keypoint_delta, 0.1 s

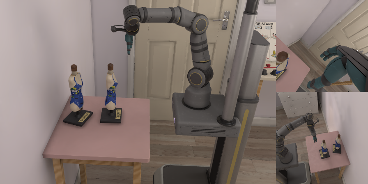R -26 498 1280, 0 100 0, 2 0 100, 70, tips 12 -2 104, 20 80 105, 6 81 105. Base. Camera 1627, 1 50 87, 100 -3 0

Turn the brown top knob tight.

done
